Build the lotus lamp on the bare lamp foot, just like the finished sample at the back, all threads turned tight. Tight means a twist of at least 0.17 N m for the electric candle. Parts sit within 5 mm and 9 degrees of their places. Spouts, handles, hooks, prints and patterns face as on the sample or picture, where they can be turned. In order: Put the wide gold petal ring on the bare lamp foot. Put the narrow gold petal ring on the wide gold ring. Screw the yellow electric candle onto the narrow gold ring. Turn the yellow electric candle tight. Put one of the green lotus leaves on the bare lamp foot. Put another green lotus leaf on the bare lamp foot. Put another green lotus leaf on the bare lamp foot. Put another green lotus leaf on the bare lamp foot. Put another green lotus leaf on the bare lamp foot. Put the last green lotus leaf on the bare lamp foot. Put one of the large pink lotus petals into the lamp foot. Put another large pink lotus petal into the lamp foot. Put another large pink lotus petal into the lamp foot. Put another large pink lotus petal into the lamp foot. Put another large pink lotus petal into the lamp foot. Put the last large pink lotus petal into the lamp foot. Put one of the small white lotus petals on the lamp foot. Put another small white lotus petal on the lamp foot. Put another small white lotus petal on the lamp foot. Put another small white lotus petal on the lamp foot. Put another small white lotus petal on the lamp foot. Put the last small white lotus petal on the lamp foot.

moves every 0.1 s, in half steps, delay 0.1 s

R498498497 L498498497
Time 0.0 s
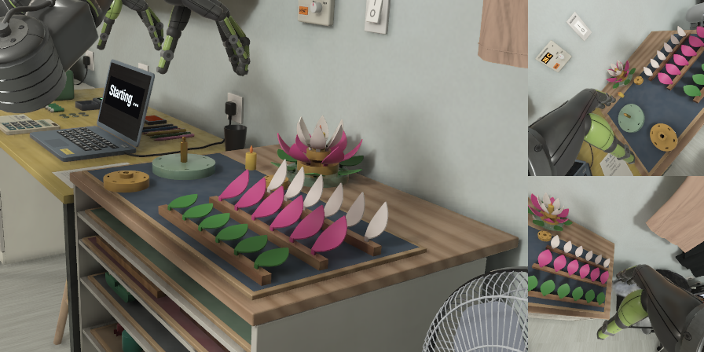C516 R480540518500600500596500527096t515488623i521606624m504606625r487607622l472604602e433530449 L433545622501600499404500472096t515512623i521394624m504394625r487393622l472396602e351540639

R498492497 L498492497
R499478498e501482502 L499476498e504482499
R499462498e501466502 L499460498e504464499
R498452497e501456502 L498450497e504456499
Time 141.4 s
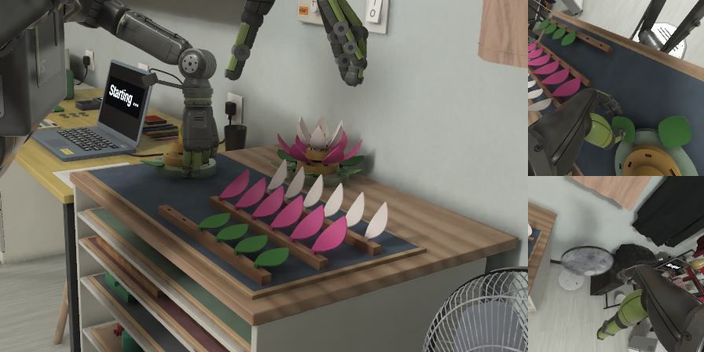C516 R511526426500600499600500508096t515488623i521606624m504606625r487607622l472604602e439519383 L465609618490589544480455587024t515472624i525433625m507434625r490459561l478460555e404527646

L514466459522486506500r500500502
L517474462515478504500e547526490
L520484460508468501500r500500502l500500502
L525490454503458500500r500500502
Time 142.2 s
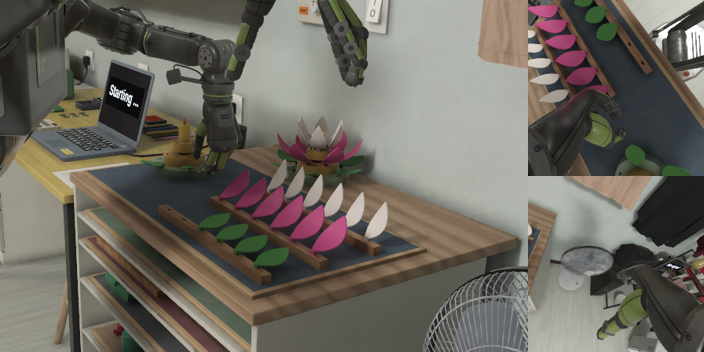C516 R512526426500600499600500508096t515488623i521606624m504606625r487607622l472604602e438519383 L475600595457580543443440556020t515471624i524436625m507435625r490459565l478460559e428543638

L542490423501424502500
L540488423501424502500
L539488426501424502500
L538490427501424502500
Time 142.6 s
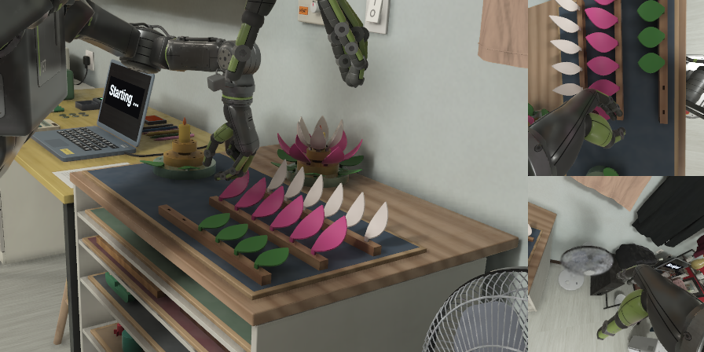C516 R512526426500600499600500508096t515488623i521606624m504606625r487607622l472604602e438519383 L483598579440579517424438522020t515471624i524436625m507435625r490460566l479461560e439549631

L534490429501428502500
L530490437501436502500e540514460
L526492448500446500500e535496474
L519494456500454500500e530492480
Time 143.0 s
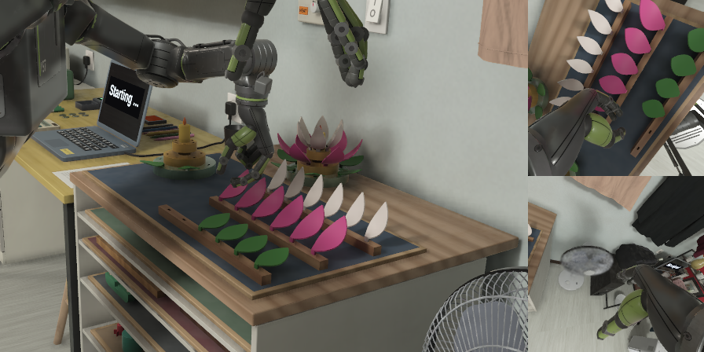C516 R512526426500600499600500508096t515488623i521606624m504606625r487607622l472604602e438519383 L491596562439577484425437480020t515471624i524436625m507435625r490460566l479461560e449554621

L515494466498462501500
L511496474498472501500
L505504484500482500500
L501508492500490500500
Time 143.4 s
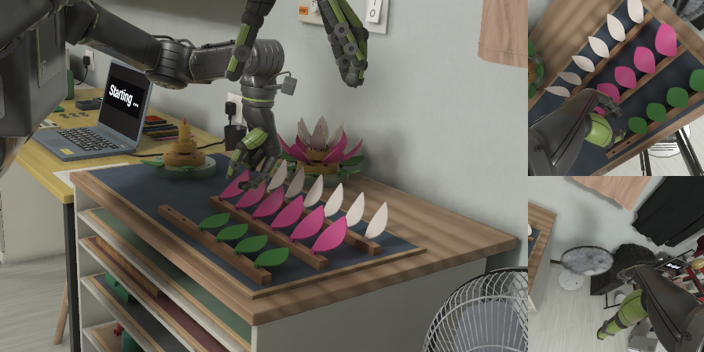C516 R512526426500600500600500508096t515488623i521606624m504606625r487607622l472604602e438519383 L495596553445577466435436460020t515471624i524436625m507435625r490460566l479461560e454554617

L499508498
L500506503
hold
L497500502
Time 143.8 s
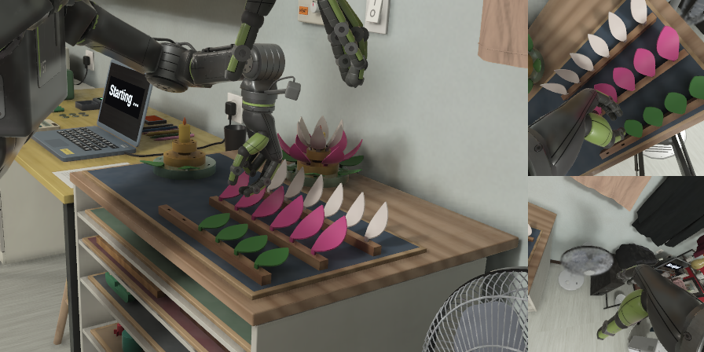C516 R512526426500600500600500508096t515488623i521606624m504606625r487607622l472604602e438519383 L495597552447577464437436457020t515471624i524436625m507435625r490460566l479461560e454555616

hold
hold
hold
L496508501
L494518499
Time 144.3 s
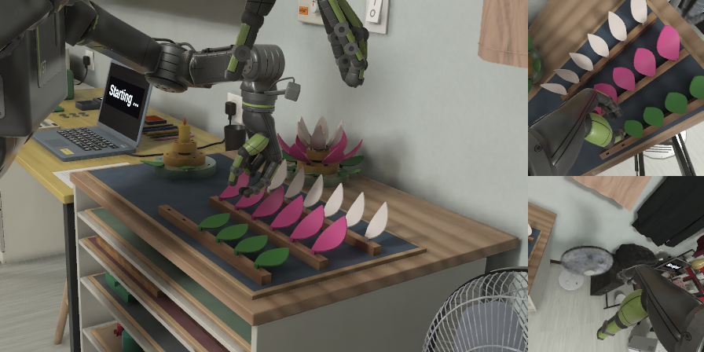C516 R512526426500600500600500508096t515488623i521606624m504606625r487607622l472604602e438519383 L495598552447577464437436457020t515471624i524436625m507435625r490460566l479461560e454555616

L492532499
L489542496500498497500
L484544492
L479538488
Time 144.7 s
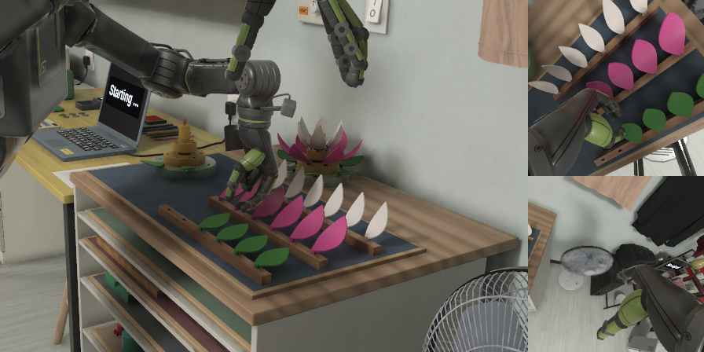C516 R512526426500600500600500508096t515488623i521606624m504606625r487607622l472604602e438519383 L494606551448577464437436456020t515471624i524436625m507435625r490460566l479461560e452558616

L478526487
L480514487
L483508490
L486506495
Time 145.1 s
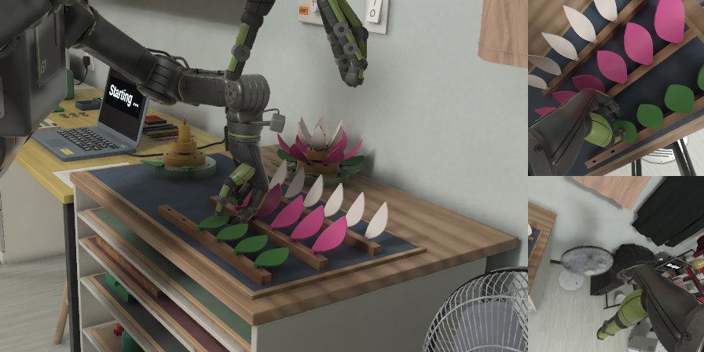C516 R511526426500600500600500508096t515488623i521606624m504606625r487607622l472604602e438519383 L490611548448578464436437456020t515471624i524436625m506436625r490460566l479461560e450562615

L494504499
hold
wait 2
Lt500496500i500504500m500505500
L498498501498500501500
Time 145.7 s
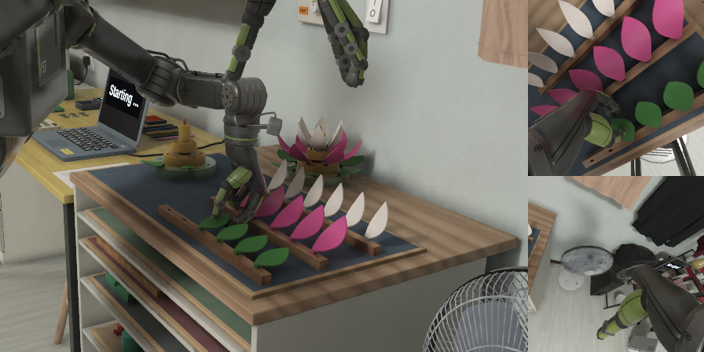C516 R512526426500600500600500508096t515488623i521606624m504606625r487607622l472604602e438519383 L489612547448577464437436456020t515471624i524436625m507436625r490460566l479461560e449562615

L498498501496500505500t500496500i500504500m500505500
L498498501495500506500t500496500i500504500m500505500
L500498503493500508500i500504500m500505500
L500500503493500508500t500496500i500505500m500505500
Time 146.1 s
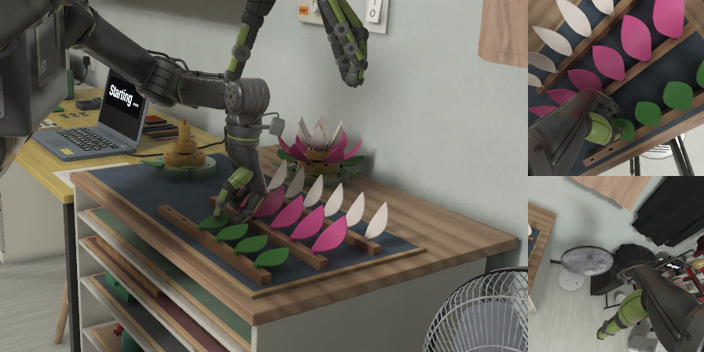C516 R512526426500600500600500508096t515488623i521606624m504606625r487607622l472604602e438519383 L488612547445575462439434457010t515466624i524441625m507442625r490460566l479461560e449562615

L500500503493500508500t500496500i500505500m500505500
L498500501495500506500t500496500i500505500m500504500
L498500501496500505500t500499500i499502500m500501500
L498498501496500505500t500494498i499502499m499503498r500500499l500499499
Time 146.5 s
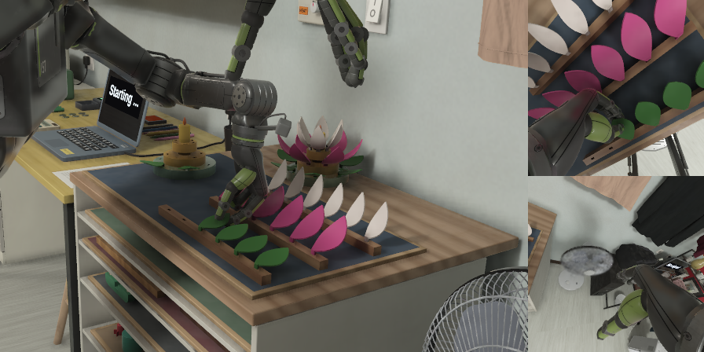C516 R512526426500600500600500508096t515488623i521606624m504606625r487607622l472604602e438519383 L489612547441570459443428461001t515463625i524446625m507447626r490460566l479461560e449563614

L498494501496500505500t501487495i498504497m499506496r500500497l501500497
L500488503495500506500t502483494i498506497m499508496l501500497
L500472510491502512500t502485494r500500497l501500497
L502454519491504514500t501485494i499507497r500500497l501500497
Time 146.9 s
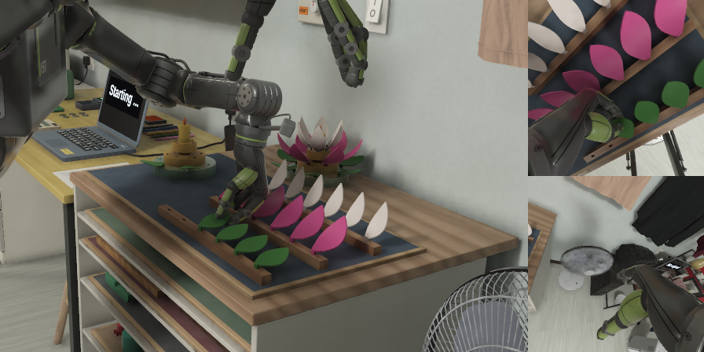C516 R512526426500600500600500508096t515488623i521606624m504606625r487607622l472604602e438519383 L488611547438565457446424463000t515461624i523447625m506448625r490460563l479461557e450563614

L501436532493508510500i499508497
L500426543498512504500r500500497l500500498e509450528
L496438558502518499500l500500498e502440539
L494456572502522496500e488452541
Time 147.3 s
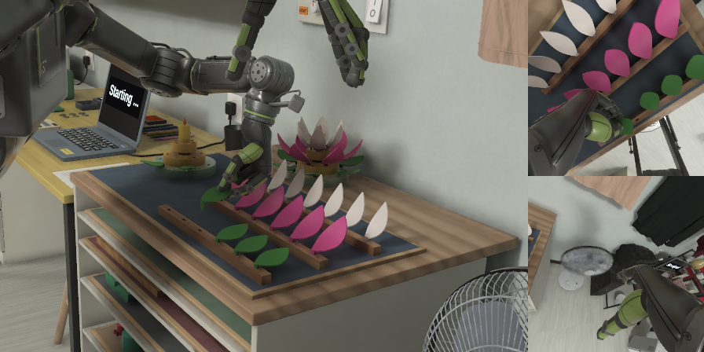C516 R512526426500600500600500508096t515488623i521606624m504606625r487607622l472604602e438519383 L489598554431559458450419469000t515460624i523447625m506449625r490460560l479461554e451556618

L493478590501526494500r500499498l500499498
L492492603502530493500
L492496613504534492500
L493496620503536490500i499506497r500499499l500499499
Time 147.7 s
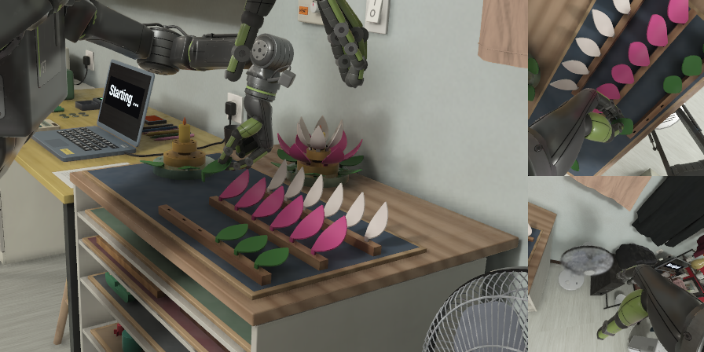C516 R511526426500600500600500508096t515488623i521606624m504606625r487607622l472604602e438519383 L488592576426563475440422480000t515460624i523448625m506449625r490459558l479460552e444546629

L492496623502536489500
L491498622502536489500
L491498622500536490500i498506498r499499499l500499500
L490498617500536490500
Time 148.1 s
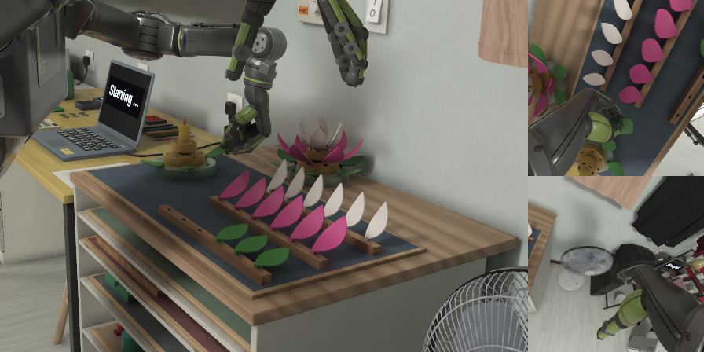C516 R512526426500600500600500508096t515488623i521606624m504606625r487607622l472604602e438519383 L487592601427569494432427495000t515460624i524448624m506449625r490458557l478459551e436541636

L492500606500534490500
L492506593500530493500
L494520575498524494500
L494532562498518494500
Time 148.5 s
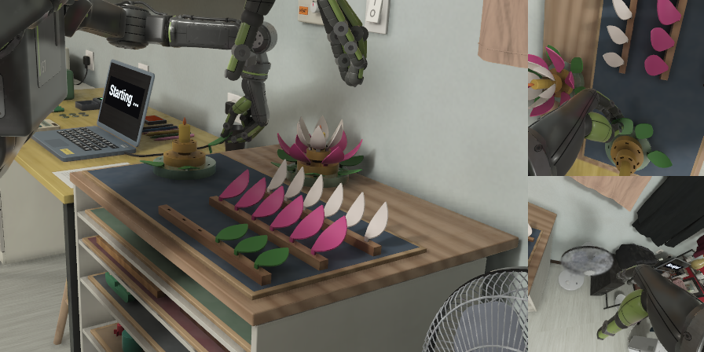C516 R511526426500600499600500508096t515488623i521606624m504606625r487607622l472604602e438519383 L485593626433573511428432512000t515460624i523447625m506449625r489458556l478458551e427537640

L495530546499514496500
L496522531500510497500
L498514514500506497500
L498508504
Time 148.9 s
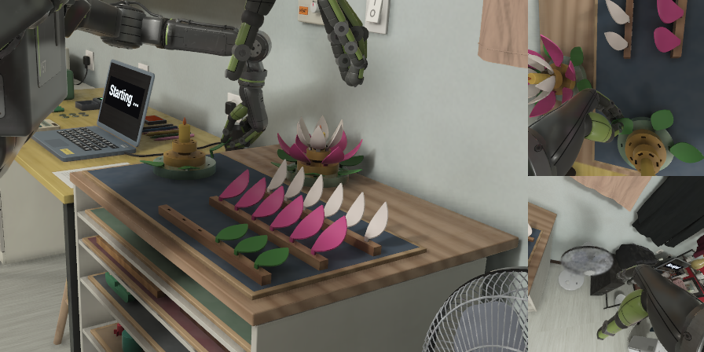C516 R512526426500600499600500508096t515488623i521606624m504606625r487607622l472604602e438519383 L485600637437575518428434521000t515460624i523447625m506449625r489458556l478458551e424537641

Lt500486495r500499499
hold
hold
hold
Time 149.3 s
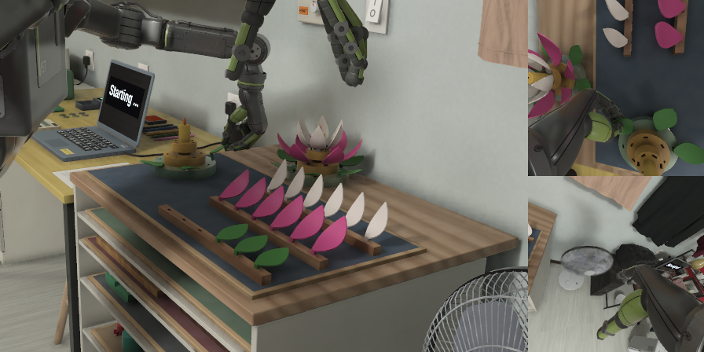C516 R512526426500600499600500508096t515488623i521606624m504606625r487607622l472604602e438519383 L485601638437576519428434522000t515460624i523447625m506449625r490457556l478458551e424538641

hold
L499498498
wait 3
L499502498498504504500
L499504498496506508500
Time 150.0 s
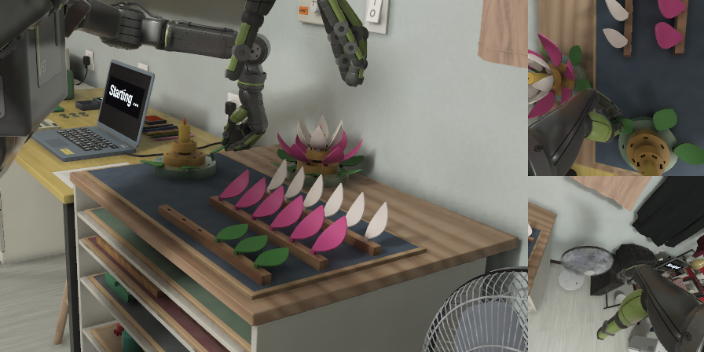C516 R512526426500600499600500508096t515488623i521606624m504606625r487607622l472604602e438519383 L485601637437575519428434522000t515460624i523447625m506449625r490457556l478458551e424538641

L497506500494506509500
L497506500494506509500
L497504500496504508500
L497502500499502506500
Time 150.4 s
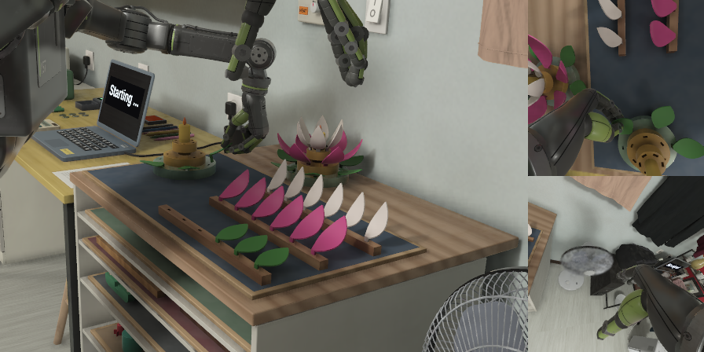C516 R512526426500600499600500508096t515488623i521606624m504606625r487607622l472604602e438519383 L485603637433572519434430528000t515460624i523447625m506449625r490457556l478458551e427539640

L497500500500502503500
Lt499485494i499505498m500507496
hold
hold
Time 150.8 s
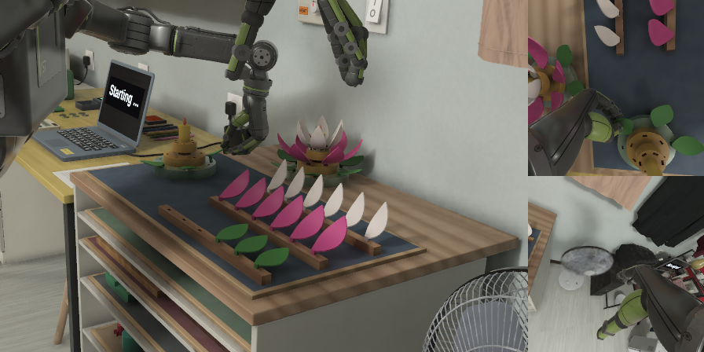C516 R511526426500600499600500508096t515488623i521606624m504606625r487607622l472604602e438519383 L484603637431570519436429529000t515460624i523447625m507449625r490457556l478458551e429540639

hold
L497500500
L494504499
L493504500
L493504500
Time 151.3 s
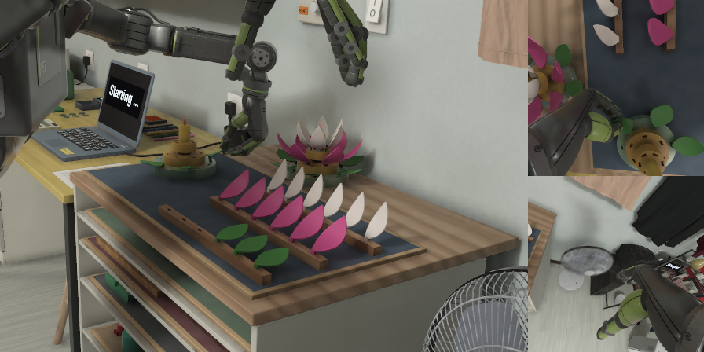C516 R512526426500600499600500508096t515488623i521606624m504606625r487607622l472604602e438519383 L484604637431570519436429529000t515460624i523447625m507449624r490457556l478458551e429540639

L496506501
L497506502
L497506502
L497508502500500497500
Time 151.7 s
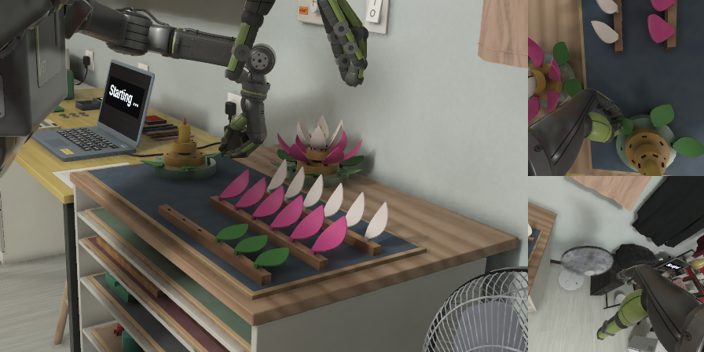C516 R512526426500600499600500508096t515488623i521606624m504606625r487607622l472604602e438519383 L483605638431570519436429529000t515460624i523447625m507449624r490457556l478458551e428541639

L498506501500498493500
L499504498500496490500
L499504498
L498502501500500497500
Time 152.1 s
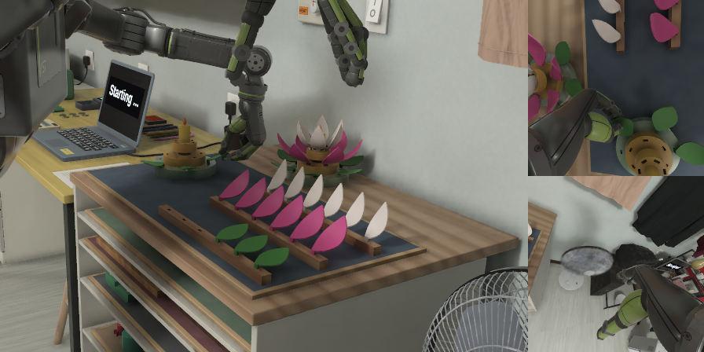C516 R512526426500600499600500508096t515488623i521606624m504606625r487607622l472604602e438519383 L484607638435573518432432528000t515460624i523447625m507449625r490457556l478458551e426540640

hold
hold
L497498500
hold
hold
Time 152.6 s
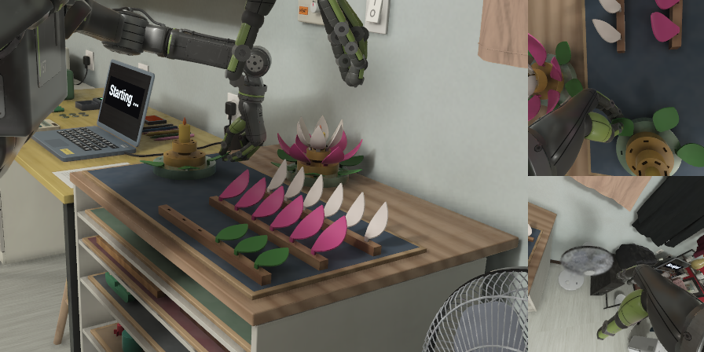C516 R512526426500600499600500508096t515488623i521606624m504606625r487607622l472604602e438519383 L484607638435574518432433528000t515460624i523447625m507448625r490457556l478458551e426540640

hold
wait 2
L497500502
hold
hold
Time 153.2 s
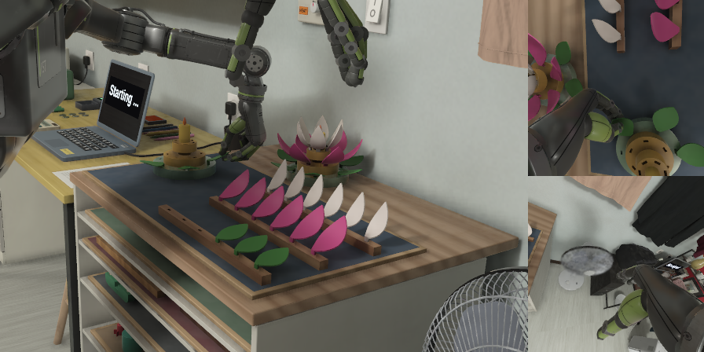C516 R512526426500600499600500508096t515488623i521606624m504606625r487607622l472604602e438519383 L484607638435574518432433528000t515460624i523447625m507448625r490457556l478458551e426540640

L494498499498498484500t501482492i499507497m498510494
L492498499496496468500t503470484i497513494m497516490r500500501
L492498499496494468500t504464479i496516492m497519488
L494502499495494474500
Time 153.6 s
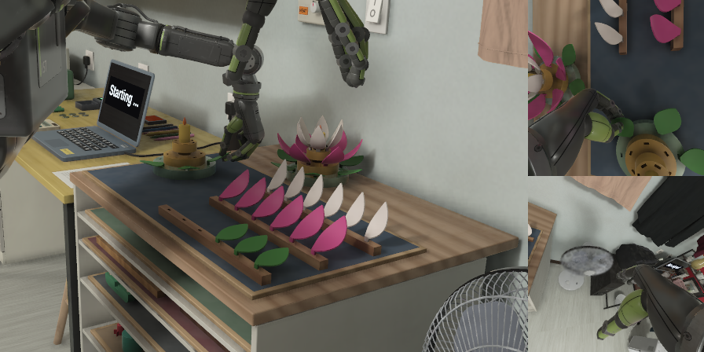C516 R512526426500600499600500508096t515488623i521606624m504606625r487607622l472604602e438519383 L483608638444581516424441528000t515459623i524447625m507448625r490457556l478458551e419538642

L497506500496496478500i496517492r500500499
L499508498497496480500t504466480
L500508497i497518491m498520487
L500510497499500496500t505467481i499520490
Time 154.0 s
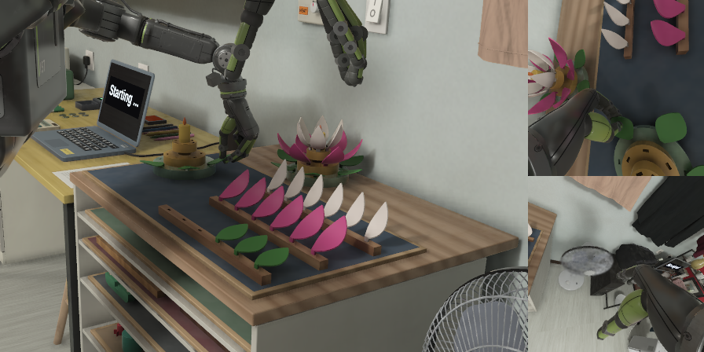C516 R511526426500600499600500508096t515488623i521606624m504606625r487607622l472604602e439519383 L483609638458590513414456526000t514458623i520446625m507448625r490457556l478458551e411533645

L499512498
L499512498i496518491
L499512498
L497512500
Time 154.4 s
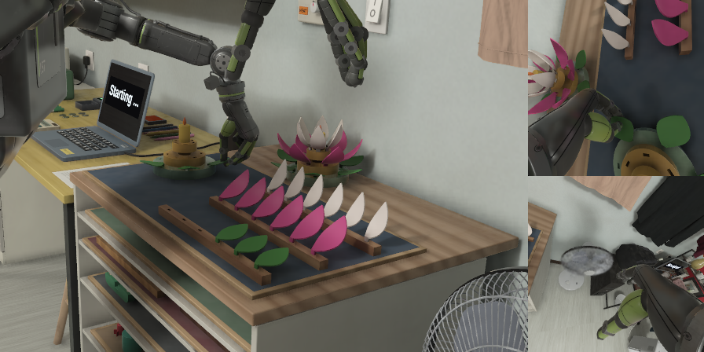C516 R511526426500600500600500508096t515488623i521606624m504606625r487607622l472604602e439519383 L484610637459590513413457526000t514458622i524446625m506447626r490457556l478458551e411534645

Li493515493m498522485
hold
hold
Lt502482492i497509496m499512493
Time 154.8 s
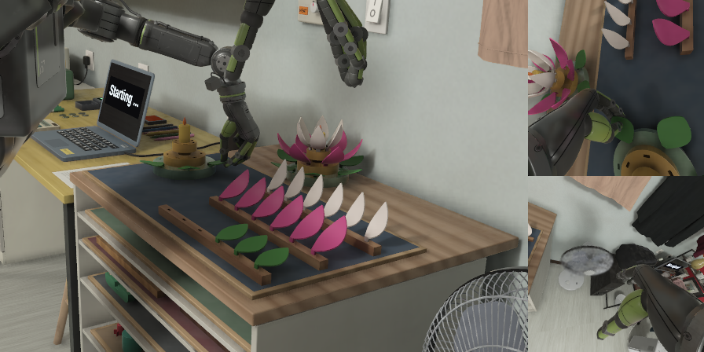C516 R511526426500600500600500508096t515488623i521606624m504606625r487607622l472604602e439519383 L484610637459590513413457526000t514458623i526446625m507447626r490457556l478458551e412534644

L496508501t501500500i501501500m499500500
L496504501t500502500i501499500m499498500
L497500500t500504500i501497499m499497499
L498498501t500510501i501492499m500490499r500501502l500501501
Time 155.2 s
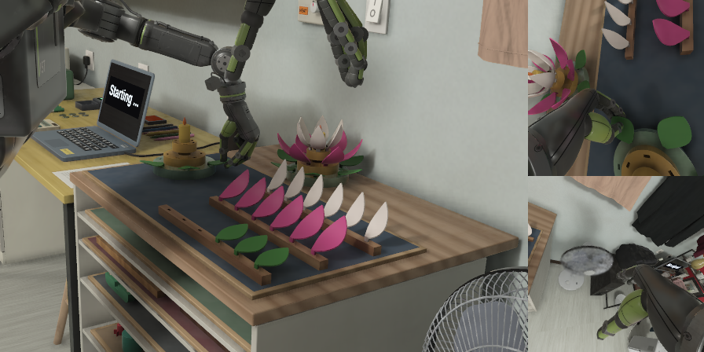C516 R512526426500600499600500508096t515488623i521606624m504606625r487607622l472604602e439519383 L484611637459590513413457526000t515460623i528444626m507445627r490457556l478458551e412534644

L500498500500500500500t500513501i499490499m499489498r500503503l500500503
L508492497501500504500t500511501i497493500m499493499r500502506l500501504
L520484493504500512500t500503501i497498501m500499500r500501504
L528466484506498521500i497501501l501502504
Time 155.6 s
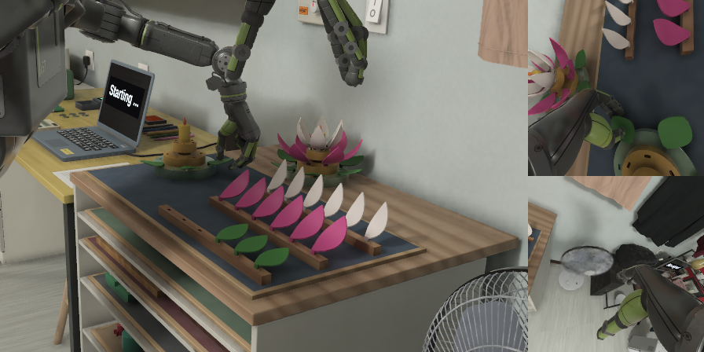C516 R511526426500600499600500508096t515488623i521606624m504606625r487607622l472604602e439519383 L485610637458590513414456526022t515472624i527435625m506434625r490460559l478459554e413535644

L532448473508494527500r500500502
L526434461507490520500r500500502l501501503
L513430450504488509500r500500502
L508448437502484503500r500500502l500500502e524490495
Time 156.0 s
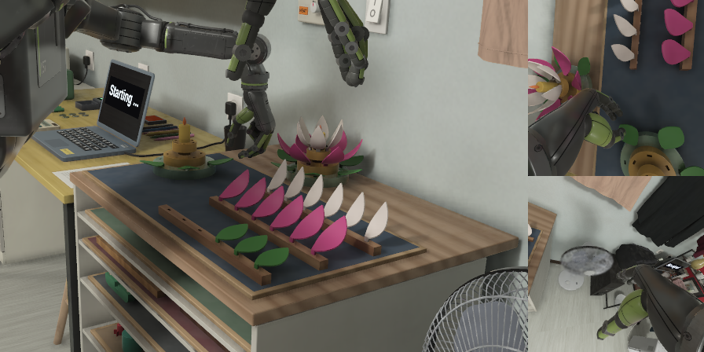C516 R512526426500600499600500508096t515488623i521606624m504606625r487607622l472604602e439519383 L491600632444581514421442520021t515471624i524436626m506435625r490460563l478461558e425539641

L508470421500480503500r500500502
L512488406500476503500r500500502
L516500395500472503500
L516504385500468503500
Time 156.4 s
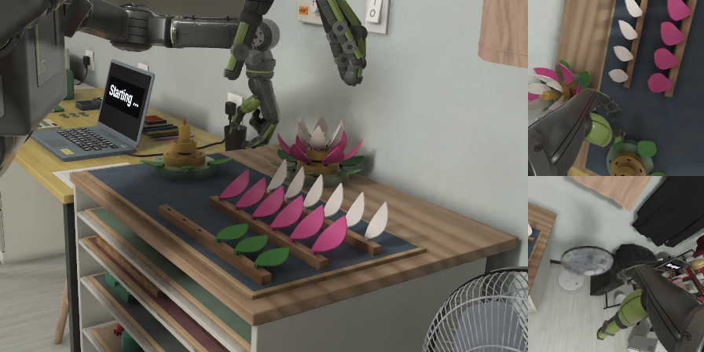C516 R511526426500600499600500508096t515488623i521606624m504606625r487607622l472604602e438519383 L493592614440580506420440508021t515471624i524436626m506435625r490460566l478461560e431539638

L516504381501468502500
L514504379501468502500
L514504379498466501500
L516504381498466501500
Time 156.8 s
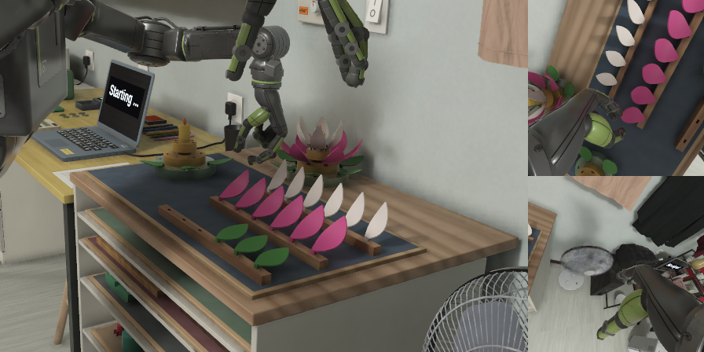C516 R512526426500600499600500508096t515488623i521606624m504606625r487607622l472604602e438519383 L497593588439579492422438489021t515471624i524436626m506435625r490460566l478461560e442546630

L517504382500466503500
L516502388500468503500e556520438
L513502398498472501500e547514442
L511502414498476501500
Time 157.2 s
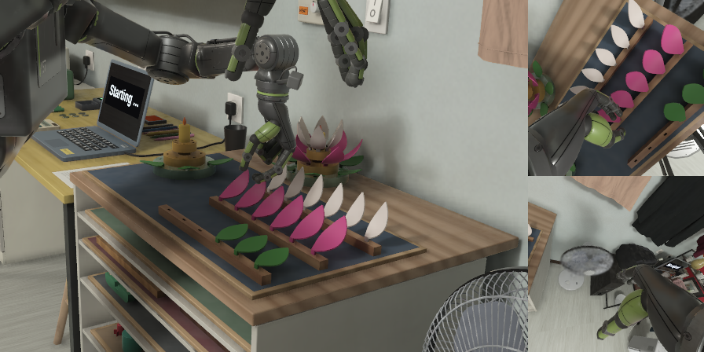C516 R512526426500600499600500508096t515488623i521606624m504606625r487607622l472604602e438519383 L501594561441578476429437470021t515471624i524436626m506435625r490460566l478461560e455552617

L509502428498480501500e532504456
L505502444500484500500e527492470
L503502458499488498500e519494476
L502506476497492500500
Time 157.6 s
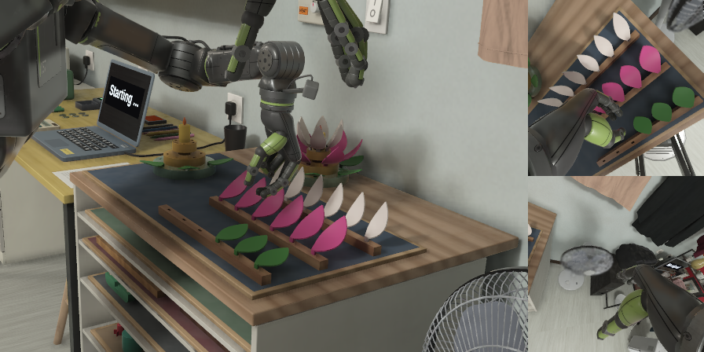C516 R512526426500600500600500508096t515488623i521606624m504606625r487607622l472604602e438519383 L503595543445577467435436460021t515471624i524436626m506435625r490460566l478461560e463552607

L500510487498496501500
L499510496500498500500
L497506500
hold
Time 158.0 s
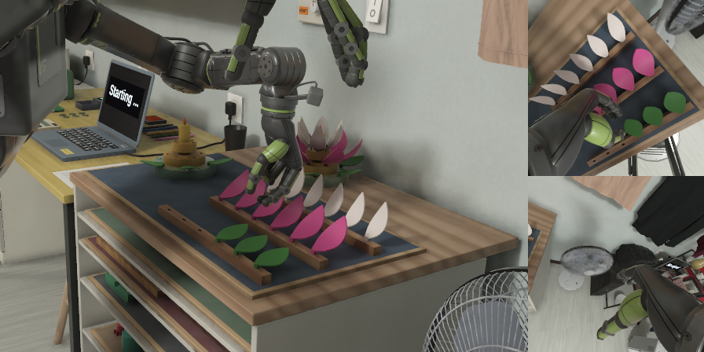C516 R512526426500600500600500508096t515488623i521606624m504606625r487607622l472604602e438519383 L504597539446577464436436457021t515471624i524436626m506435625r490460566l478461560e464553605

hold
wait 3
L498498504
hold
hold
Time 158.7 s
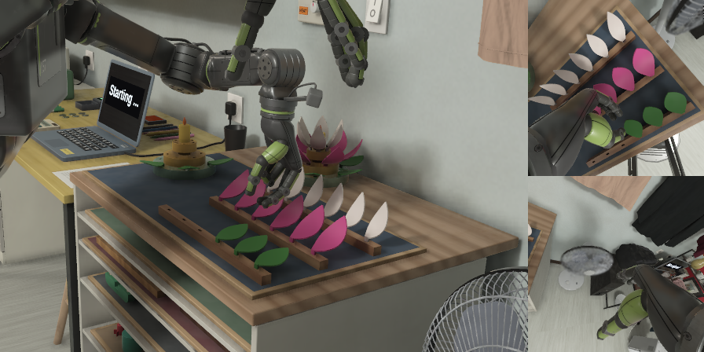C516 R512526426500600500600500508096t515488623i521606624m504606625r487607622l472604602e438519382 L504598539447577464436436457021t515471624i524436626m506435625r490460566l478461560e463554605

hold
L496506501
L494518499
L492532499499498498500
L489542498500496497500
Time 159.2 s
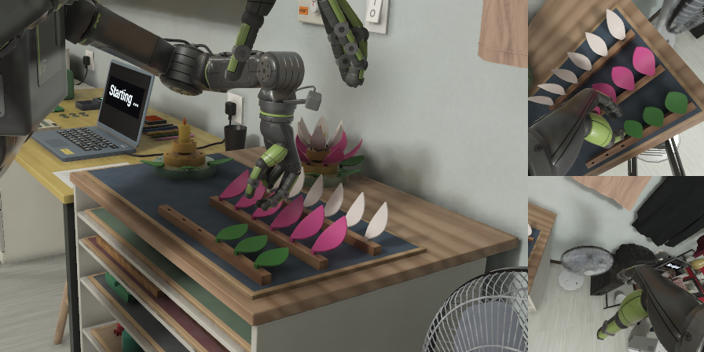C516 R512526426500600500600500508096t515488623i521606624m504606625r487607622l472604602e438519383 L503600539447577464436436457021t515471624i524436626m506435625r490460566l478461560e463555605

L484544495
L480536490
L479526488
L479516488
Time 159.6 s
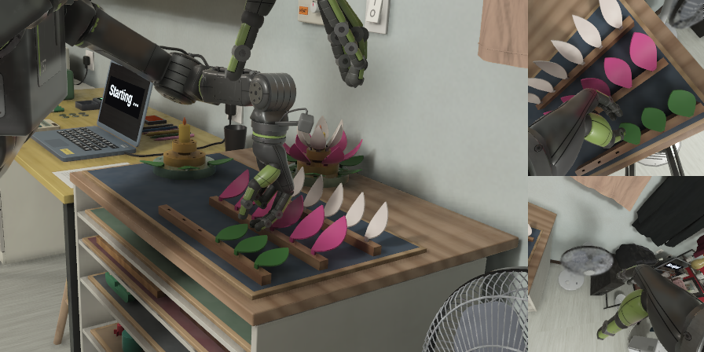C516 R512526426500600500600500508096t515488623i521606624m504606625r487607622l472604602e438519383 L500609537448577464437436456021t515471624i524436626m506435625r490460566l478461560e460559604

L483508490
L488504494
hold
hold
